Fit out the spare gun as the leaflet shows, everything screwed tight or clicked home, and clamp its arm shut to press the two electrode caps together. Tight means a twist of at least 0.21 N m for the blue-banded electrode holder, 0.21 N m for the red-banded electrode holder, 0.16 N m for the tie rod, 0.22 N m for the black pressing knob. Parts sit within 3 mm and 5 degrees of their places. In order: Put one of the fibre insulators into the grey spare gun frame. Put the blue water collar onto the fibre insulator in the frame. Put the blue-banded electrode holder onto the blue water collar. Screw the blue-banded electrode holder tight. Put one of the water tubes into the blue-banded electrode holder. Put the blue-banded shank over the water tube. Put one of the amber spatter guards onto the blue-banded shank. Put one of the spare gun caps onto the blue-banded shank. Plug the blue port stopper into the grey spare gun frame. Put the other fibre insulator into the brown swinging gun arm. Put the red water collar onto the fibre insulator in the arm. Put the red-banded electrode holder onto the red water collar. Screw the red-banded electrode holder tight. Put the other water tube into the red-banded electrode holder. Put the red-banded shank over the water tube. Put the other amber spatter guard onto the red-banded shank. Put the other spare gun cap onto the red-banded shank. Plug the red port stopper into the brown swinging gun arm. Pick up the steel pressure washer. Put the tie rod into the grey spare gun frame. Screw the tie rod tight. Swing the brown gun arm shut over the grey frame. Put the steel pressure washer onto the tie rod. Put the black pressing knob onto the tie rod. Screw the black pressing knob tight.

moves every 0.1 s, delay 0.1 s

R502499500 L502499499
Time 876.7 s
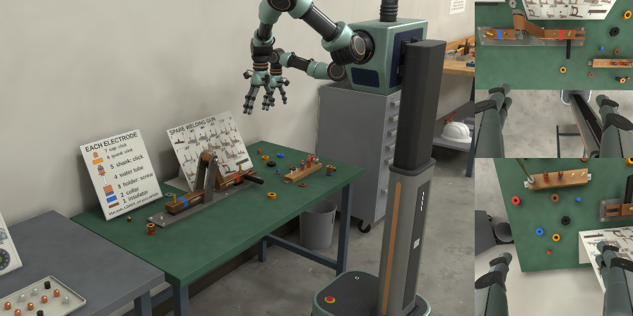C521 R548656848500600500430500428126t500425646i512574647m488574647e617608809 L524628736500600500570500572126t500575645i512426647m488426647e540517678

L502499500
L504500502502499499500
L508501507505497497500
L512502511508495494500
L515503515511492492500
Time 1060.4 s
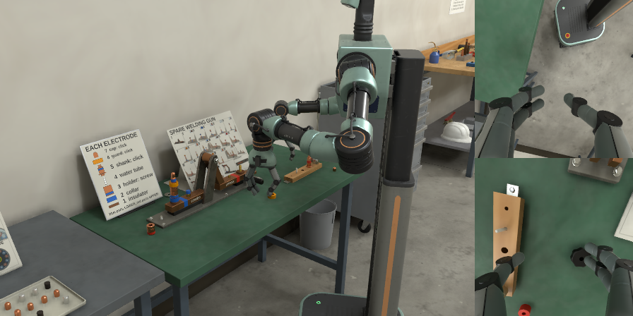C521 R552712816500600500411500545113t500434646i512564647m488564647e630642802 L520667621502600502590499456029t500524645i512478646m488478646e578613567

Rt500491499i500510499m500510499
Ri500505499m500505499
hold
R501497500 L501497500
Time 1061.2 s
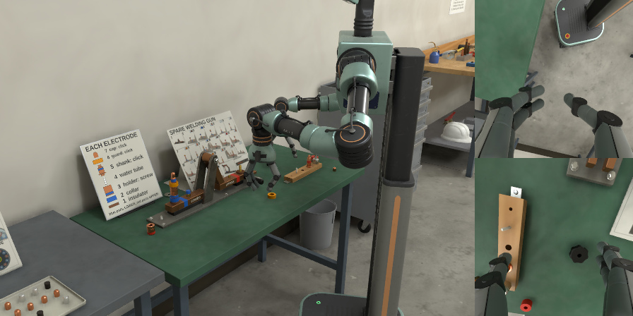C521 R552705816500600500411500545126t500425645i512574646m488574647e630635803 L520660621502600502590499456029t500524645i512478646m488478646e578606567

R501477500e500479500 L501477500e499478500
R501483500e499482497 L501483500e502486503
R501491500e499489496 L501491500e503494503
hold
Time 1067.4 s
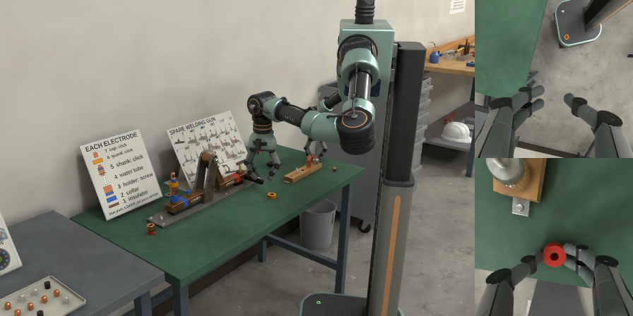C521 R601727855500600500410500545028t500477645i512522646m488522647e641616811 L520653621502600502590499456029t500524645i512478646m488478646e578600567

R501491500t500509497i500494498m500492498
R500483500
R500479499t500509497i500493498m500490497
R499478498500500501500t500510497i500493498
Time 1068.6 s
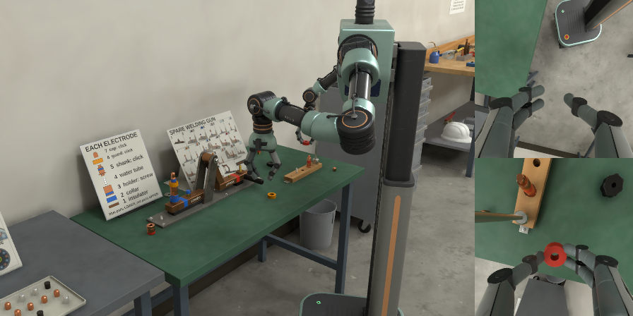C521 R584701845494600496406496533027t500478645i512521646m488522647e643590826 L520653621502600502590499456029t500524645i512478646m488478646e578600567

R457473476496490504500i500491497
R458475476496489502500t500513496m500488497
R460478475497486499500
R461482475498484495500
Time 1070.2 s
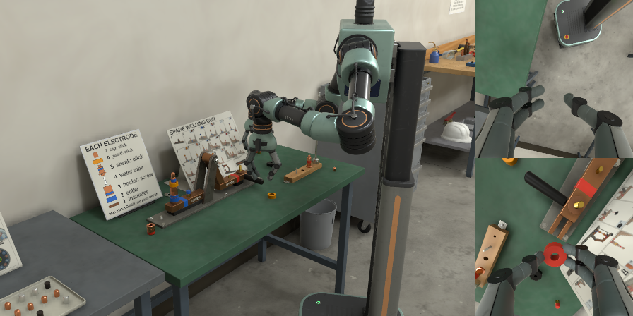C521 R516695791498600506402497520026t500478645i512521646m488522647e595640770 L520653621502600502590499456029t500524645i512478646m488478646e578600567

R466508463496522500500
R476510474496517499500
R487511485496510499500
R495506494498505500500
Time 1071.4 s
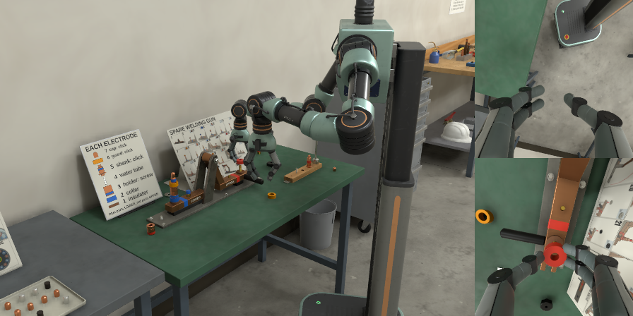C521 R504702778501600501411501545026t500478645i512521646m488522647e581636762 L520653621502600502590499456029t500524645i512478646m488478646e578599567

R500509501500500498500
R501508501
hold
hold
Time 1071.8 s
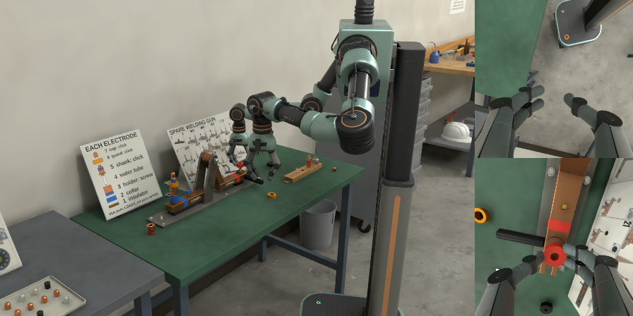C521 R504705778503600501411502545026t500478645i512521646m488522647e579635762 L520653621502600502590499456029t500524645i512478646m488478646e578599567

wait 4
R501499501
hold
hold
R502505501
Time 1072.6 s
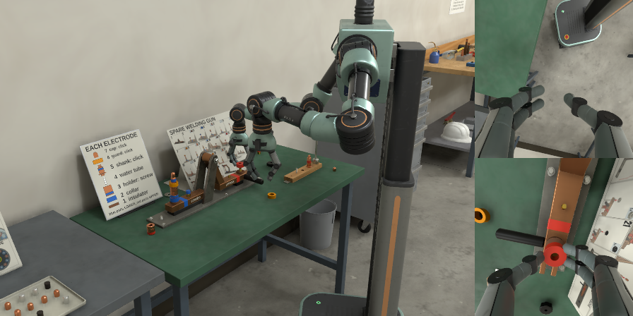C521 R504705778503600501411502545026t500478645i512521646m488522647e580635762 L520653621502600502590499456029t500524645i512478646m488478646e578599567

R502511501
R501511501
R500508501
R501507501
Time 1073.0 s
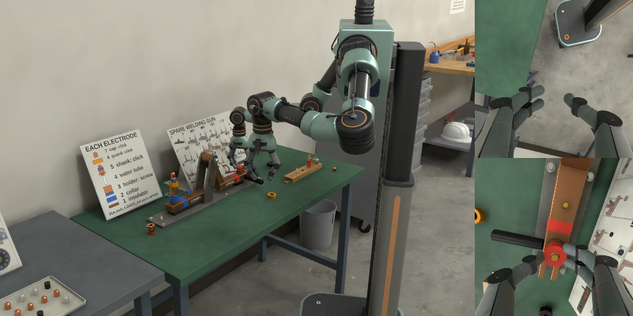C521 R504709779503600501411502545026t500478645i512521646m488522647e579635763 L520653621502600502590499456029t500524645i512478646m488478646e578599567

R501506500
hold
hold
R502501501
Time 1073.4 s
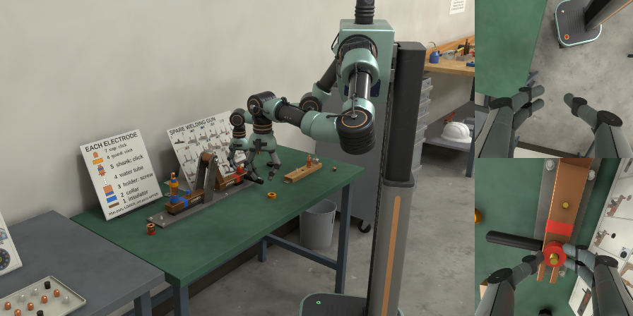C521 R504711779503600501411502545026t500478646i512521646m488521647e578635763 L520653621502600502590499456029t500524645i512478646m488478646e578599567

hold
Rt500510497i500494499m500491497
Rt500503499i500498500m500497499
Rt500499500i500501500m500501500
Rt500498500i500502500m500502500
Rt500497500i500503500m500503500
Rt500496500i500504500m500504500
R502500500t500491500i500510500m500510500
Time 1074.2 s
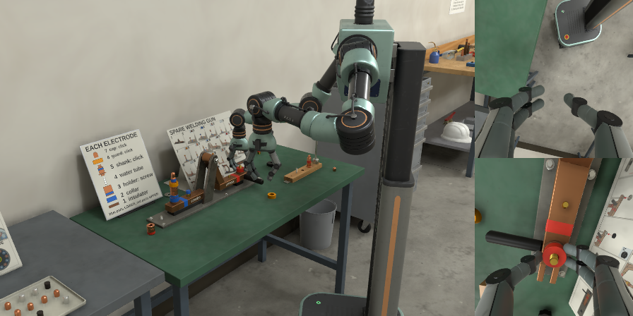C521 R504711779503600501411502545032t500474646i512523646m488524647e578635763 L520653621502600502590499456029t500524645i512478646m488478646e578599567

Ri500508500m500508500
hold
Ri500503500
R501497501
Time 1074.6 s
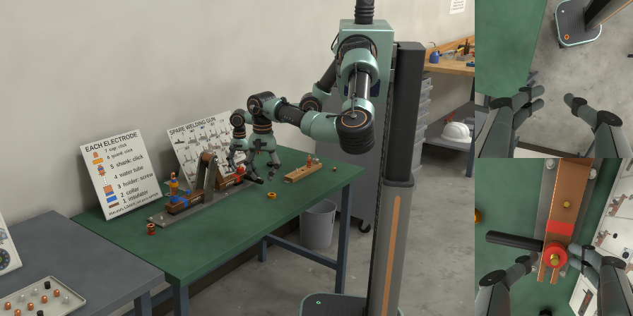C521 R504711779503600501411502545048t500467646i512531646m488532647e579635763 L520653621502600502590499456029t500524645i512478646m488478646e578599567

R503486501
R506473501
R516467501
R528469502500500501500
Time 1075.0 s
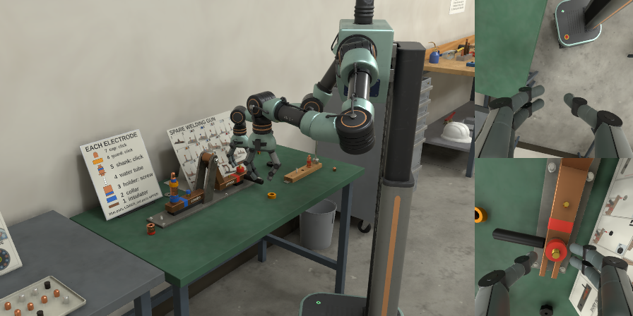C521 R505704779503600501411502545049t500466646i512532646m488532647e583637762 L520653621502600502590499456029t500524645i512478646m488478646e578599567

R541476503
R550482503
R554485503499500500500
R555486503
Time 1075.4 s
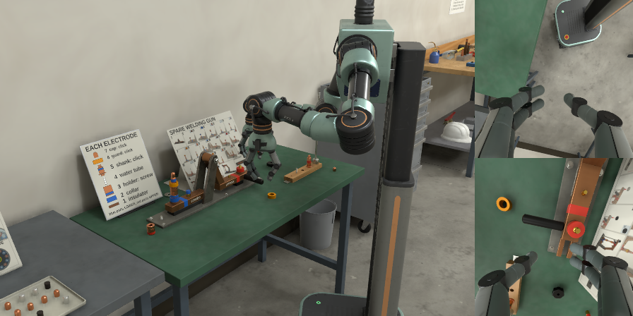C521 R523694779501600501411501545049t500466646i512532646m488532647e603643764 L520653621502600502590499456029t500524645i512478646m488478646e578599567

R556486503
R555487503499500500500
R555487504
R552487504
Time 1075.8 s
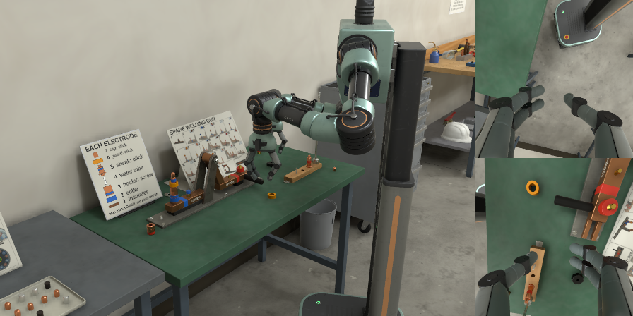C521 R546688780500600500411500545049t500466646i512532646m488532647e626642771 L520653621502600502590499456029t500524645i512478646m488478646e578600567

R545488503500500500500
R533491502
R518495501
hold
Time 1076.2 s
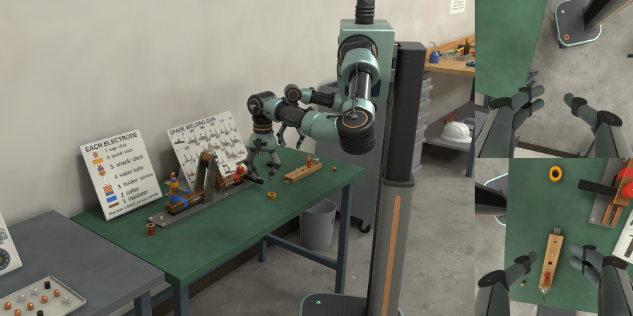C521 R563684781500600501411500545049t500466646i512532646m488532647e642636781 L520653621502600502590499456029t500524645i512478646m488478646e578600567

R500500500499500500500
R500500500
hold
hold
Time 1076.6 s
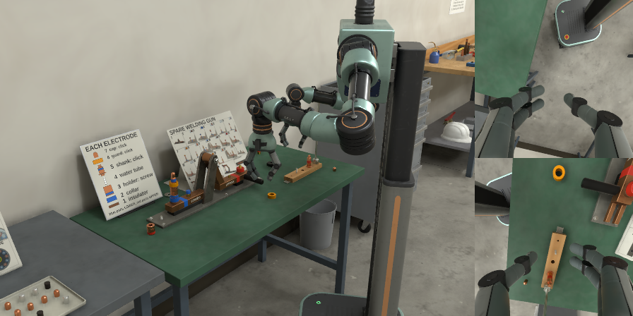C521 R563684781500600500411500545049t500466646i512532646m488532647e642636782 L520653621502600502590499456029t500524645i512478646m488478646e578600567

hold
B501502501
B505506503
B511514505
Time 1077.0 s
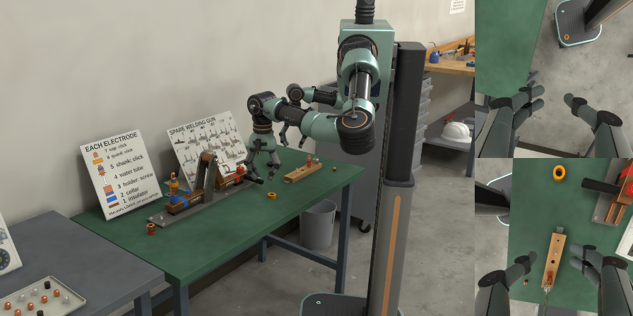C521 R563684781500600499410500545049t500466646i512532646m488532647e640636781 L520653620502600502590499456029t500524645i512478646m488478646e578600566

B516521508
B522529511
B527536514
B531542517
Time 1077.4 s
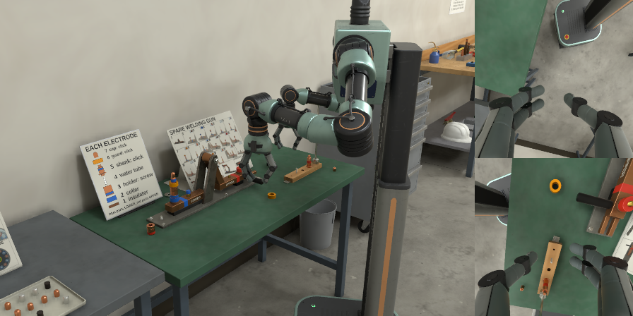C521 R551684772500600499409500542049t500466646i512532646m488532647e627636772 L513653610501600502591499458029t500524645i512478646m488478646e571600556

B534547519
B537550520
B540554521
B541555522
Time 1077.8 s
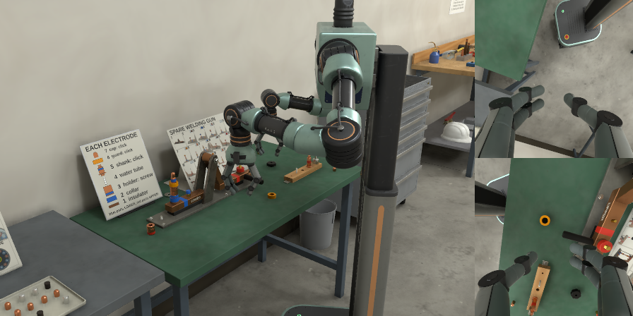C521 R528684750500600499407500537049t500466646i512532646m488532647e603636755 L499653587501600502593499464029t500524645i512478646m488478646e560600535

B542557523
B542558523
R502499500 B542558523
B540554521
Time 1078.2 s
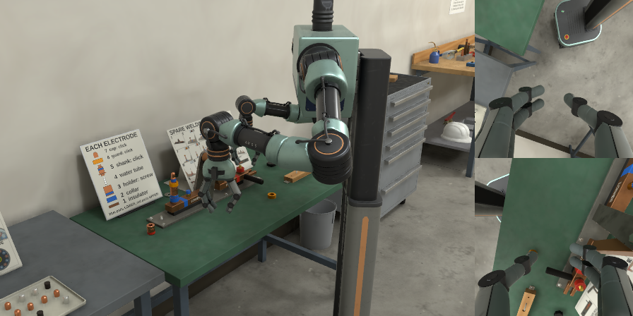C521 R502684723500600500405500531049t500466646i512532646m488532647e577636733 L484653558502600502595499470029t500524645i512478646m488478646e548600511

B538551520
B537549519
B533545518
B528538515
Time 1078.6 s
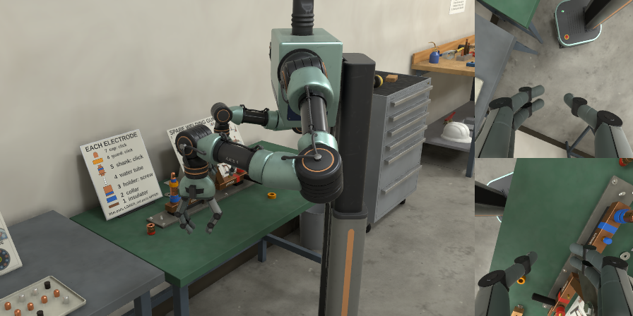C521 R481684697500600500403500525049t500466646i512532646m488532647e556636713 L472653532501600502597499476029t500524645i512478646m488478646e540600489

B524532513
B519525510
B514519508
B508511505
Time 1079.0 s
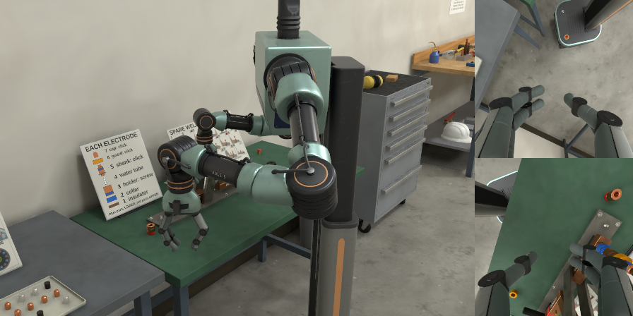C521 R469684681500600500402500522049t500466646i512532646m488532647e545635701 L466653515501600502598499479029t500524645i512478646m488478646e536599477

hold
hold
hold
hold
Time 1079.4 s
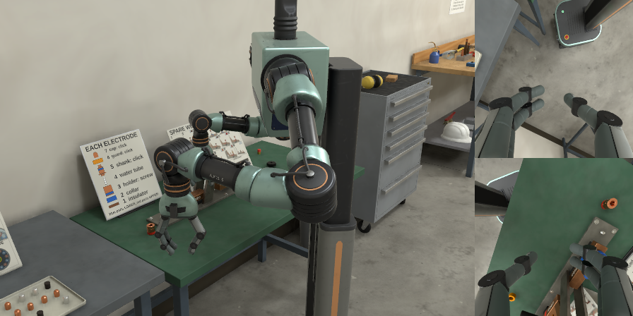C521 R467684679500600500402500521049t500466646i512532646m488532647e544636700 L466653514501600502598499480029t500524645i512478646m488478646e536600476

hold
hold
hold
hold
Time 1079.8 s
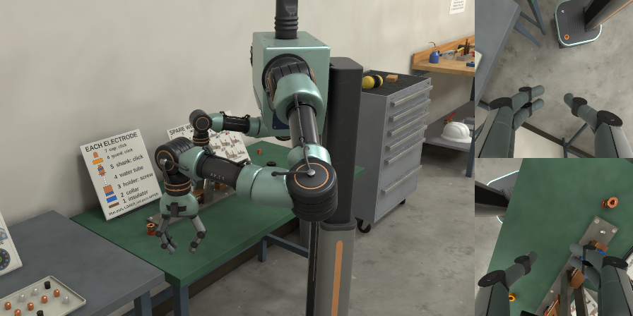C521 R467684679500600500402500521049t500466646i512532646m488532647e543636700 L466653513501600502598499480029t500524645i512478646m488478646e535600476

hold
R487508498t500502500i500499500m500499500
R472516493t500506499i500496500m500495499
R461522489t500503499i500498500m500497499
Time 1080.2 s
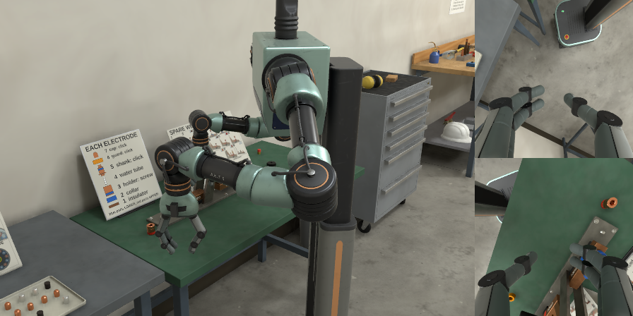C521 R464687679500600499402500521048t500467646i512532646m488532647e539639693 L466653514501600502598499480029t500524645i512478646m488478646e536600476

R457524488t500500499i500499500m500499500
R457524488t500498500i500501500
R457524489500499501500
R457525490m500501500
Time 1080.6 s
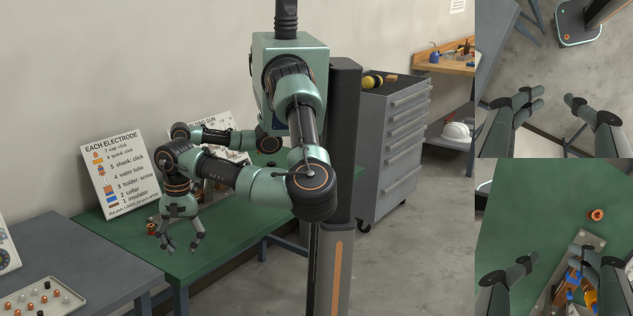C521 R445697673501600499402501521045t500468645i512530646m488530646e522644679 L465653513501600502598499480029t500524645i512478646m488478646e535600476

R456525490
R456524489
R459523489
R470523492
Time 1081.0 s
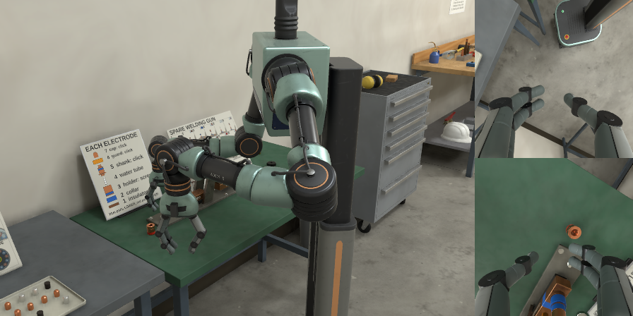C521 R426708669501600499402501520046t500468645i512531646m488531646e503641671 L466653513501600502598499480029t500524645i512478646m488478646e536600476

R483520497
R493512499
R499503500
hold
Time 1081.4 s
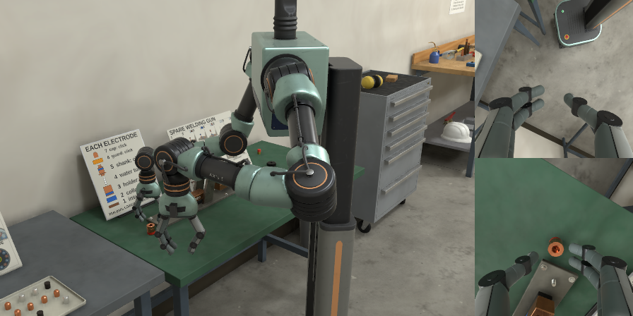C521 R419715667500600500402500520046t500468645i512531646m488531646e497639670 L465653513501600502598499480029t500524645i512478646m488478646e536599476

hold
R500508502
R500516504501500500500
R501518503
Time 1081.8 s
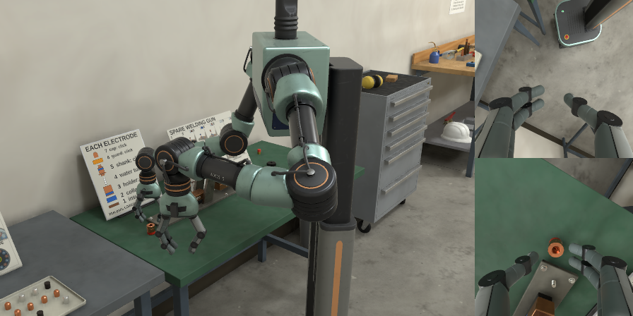C521 R419717667500600500402500520046t500468645i512531646m488531646e496639670 L466653513501600502598499480029t500524645i512478646m488478646e536600476

R501516501
R501513501
R501509501
hold
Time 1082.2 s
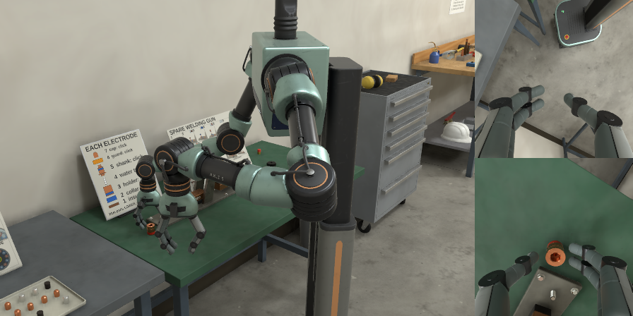C521 R419724668500600500402500520046t500468645i512531646m488531646e494638669 L466653513501600502598499480029t500524645i512478646m488478646e536599476

R501501501
hold
hold
Rt500503500i500496500m500496500
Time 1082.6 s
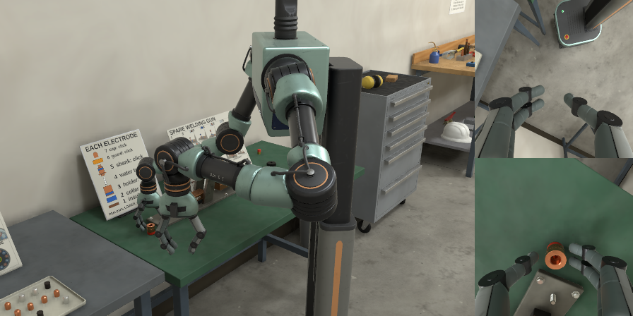C521 R419725668500600500402500520046t500468645i512531646m488531646e494638669 L466653513501600502598499480029t500524645i512478646m488478646e536599476

Rt500504500i500495500m500495500
Rt500504500
Rt500504500i500495500m500495500
Rt500504500i500496500m500495500
Rt500504500i500496500
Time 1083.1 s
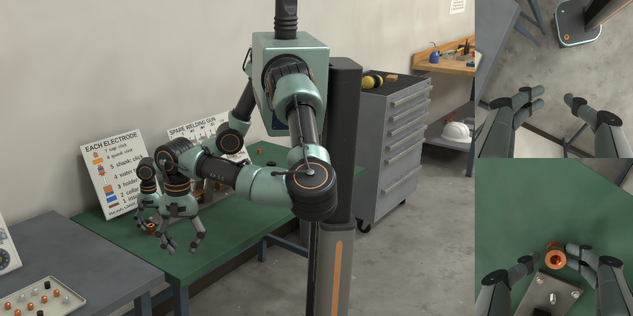C521 R419725668500600500402500520036t500473645i512525646m488525646e494638669 L466653513501600502598499480029t500524645i512478646m488478646e536599476

Rt500504500i500496500m500495500
Rt500504500i500496500m500495500
Rt500504500i500496500
Rt500504500i500501500m500495500
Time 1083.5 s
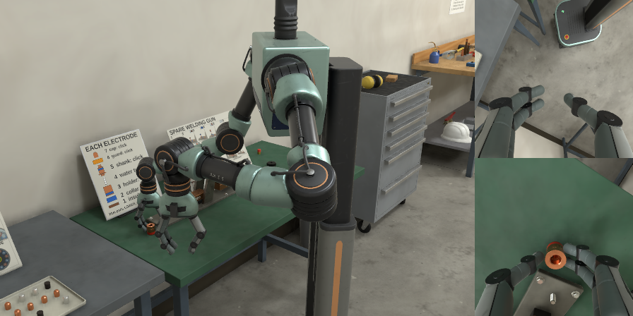C521 R419725668500600500402500520026t500477645i512522647m488520646e494638669 L466653513501600502598499480029t500524645i512478646m488478646e536599476

Rt500504500i500501500m500495500
Rt500499500m500498500
Rt500506498i500493498m500495498
Rt500514494i500487496m500489495
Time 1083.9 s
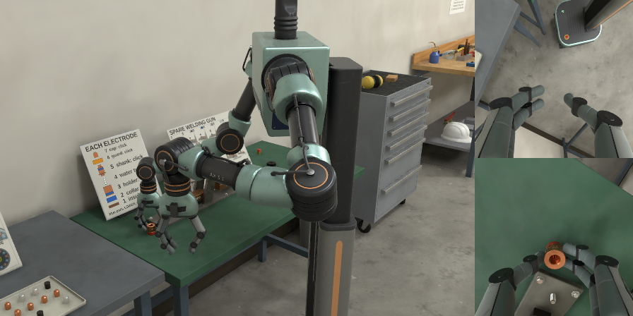C521 R419725668500600500402500520023t500479645i512521646m488518647e494638669 L466653513501600502598499480029t500524645i512478646m488478646e536599476

R501498500t500521491i500483494m500484493
R501491500t500517493i500487496m500487495
R502483500t500513495i500489497m500490497
R504479499500498500500
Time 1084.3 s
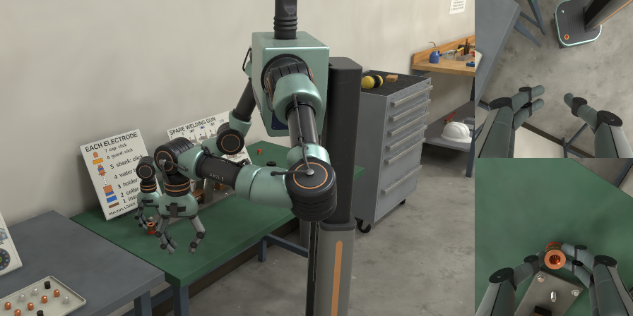C521 R419722667500600500402500520019t500481644i512519646m488516646e496639669 L465653513501600502598499480029t500524645i512478646m488478646e536599476

R507479498500497500500t500514495i500488496
R512480495500494500500t500516494i500486495m500487495
R519482492500490500500t500518493i500485495m500486495
R532488486499484500500t500519492i500484494m500485494
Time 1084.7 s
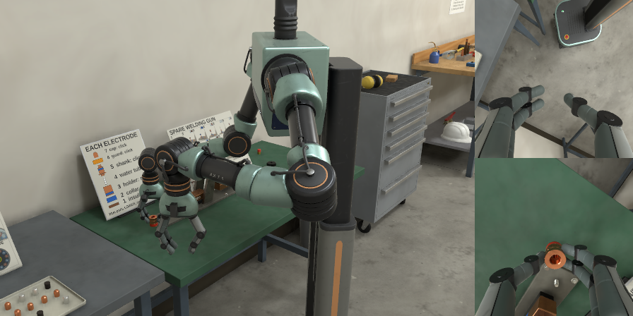C521 R424714665500600501401500511019t500482644i512520646m488516646e503641668 L465653513501600502598499480029t500524645i512478646m488478646e536599476

R543493481499479500500
R541497482500480500500t500518492
R531498487500485500500
R517499493500492500500
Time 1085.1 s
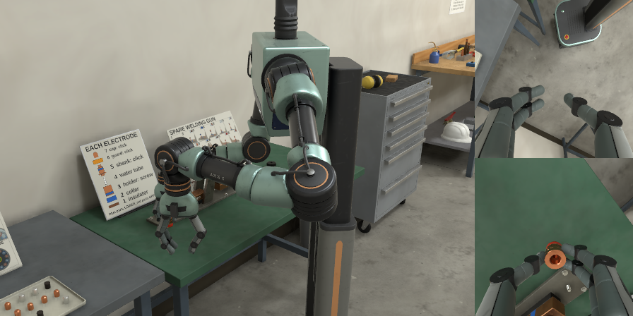C521 R440712658499600500401499484019t500482644i512520646m488516646e519644663 L466653513501600502598499480029t500524645i512478646m488478646e536600476

R506500498500497499500
hold
hold
B499499499
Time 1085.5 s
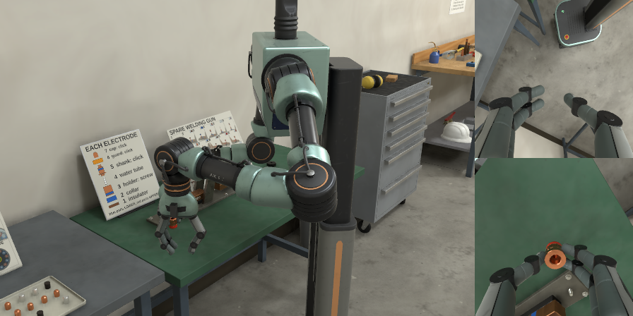C521 R441712657500600500402500481019t500482644i512520646m488516646e520644662 L465653513501600502598499480029t500524645i512478646m488478646e535600476

B496495493
B488487480
B479478465
B470469452
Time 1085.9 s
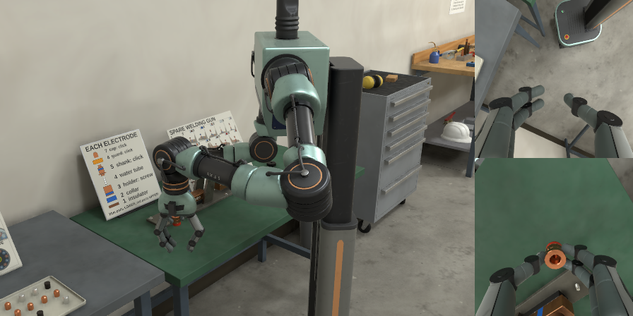C521 R448712667501600501401501487019t500482644i512520646m488516646e527645669 L464654522502600503597499474029t500524645i512478646m488478646e533599482

B463462441
R503499504 B457457433
B455455428
B453454425
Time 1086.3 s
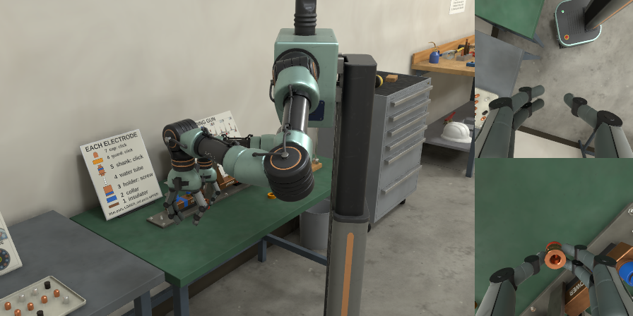C521 R478712704501600500400501506019t500482644i512520646m488516646e556645689 L467653558502600502590499457029t500524645i512478646m488478646e526599504

B455456428
B458459433
B463464441
B470470451
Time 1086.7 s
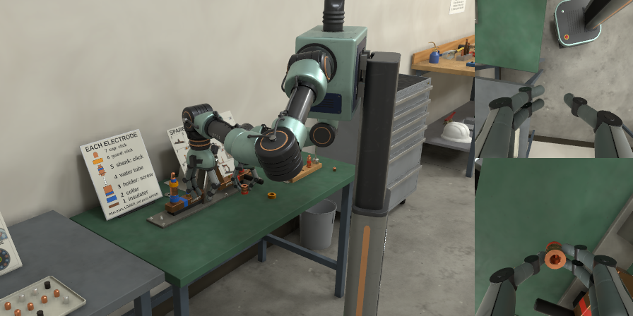C521 R517712733500600500403500526019t500482644i512520646m488516646e589645703 L477653593502600501580499440029t500524645i512478646m488478646e523600528

B479478465
R498498498501500500500 B488487479
hold
hold
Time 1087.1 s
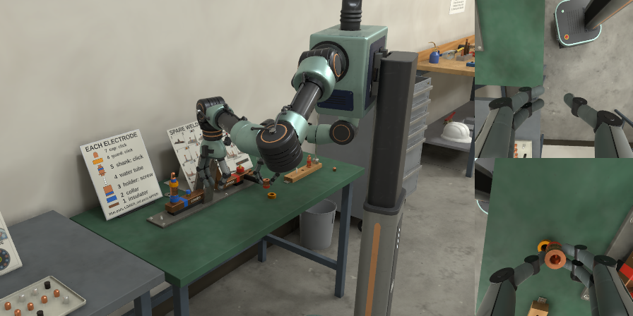C521 R532712742500600500405500533019t500482644i512520646m488516646e602644707 L482653605502600501575499434029t500524645i512478646m488478646e524600537

hold
hold
hold
hold
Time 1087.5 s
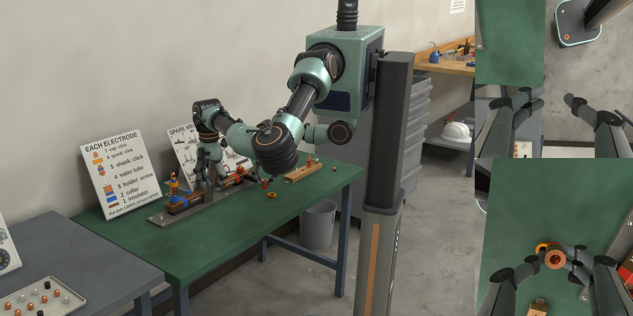C521 R530712741500600500405500532019t500482644i512520646m488516646e601645706 L480653603502600501575499434029t500524645i512478646m488478646e523600537

hold
hold
hold
hold
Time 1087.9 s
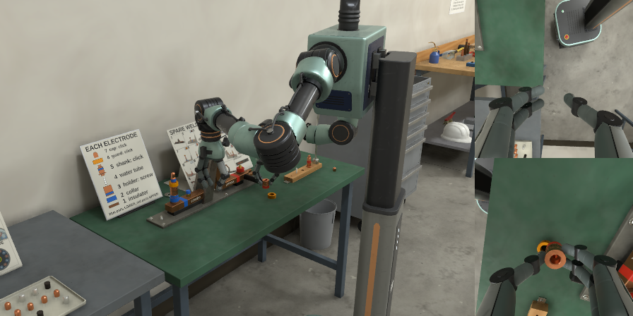C521 R530712741500600500405500532019t500482644i512520646m488516646e601645706 L481653604502600501575499434029t500524645i512478646m488478646e523600537

R492492513500499500500
R483485527500497500500
R475481538500496500500
R472480541500496500500
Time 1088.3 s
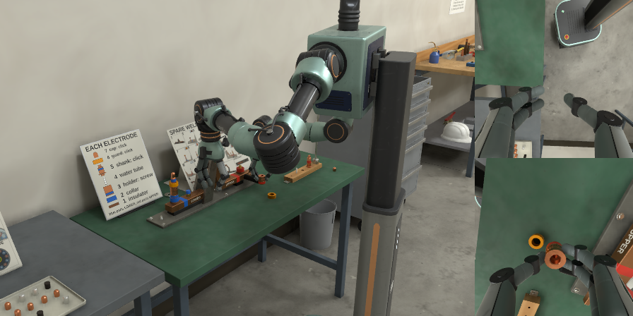C521 R524707751500600501404500529019t500482644i512520646m488516646e595643715 L481653604502600501575499434029t500524645i512478646m488478646e523600537

R471479542500496500500
R471478542500496501500
R472478540500496501500
R474479538500496501500
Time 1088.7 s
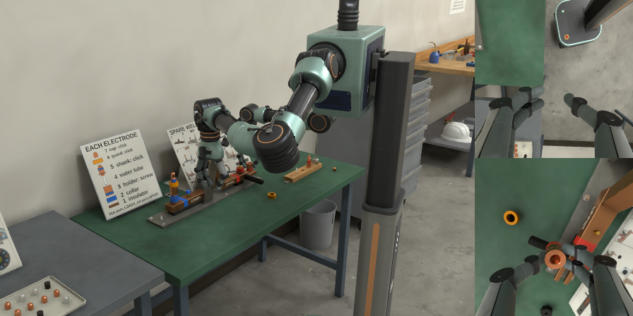C521 R511699768500600500403500523019t500482644i512520646m488516646e581636730 L481653604502600501575499434029t500524645i512478646m488478646e523599537

R480488530500497500500
R486498522500498500500
R494502510
hold
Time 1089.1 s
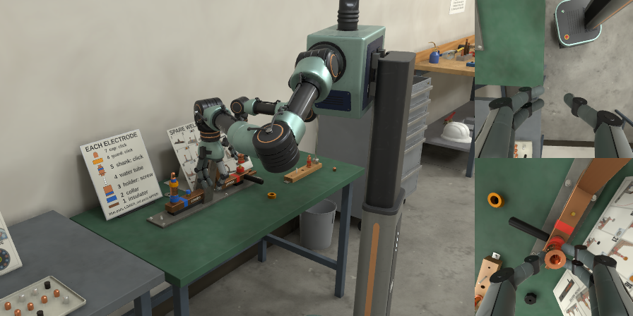C521 R504697778501600500402501520019t500482644i512520646m488516646e572629738 L481653604502600501575499434029t500524645i512478646m488478646e523599537

hold
hold
Rt500517493i500483494
hold
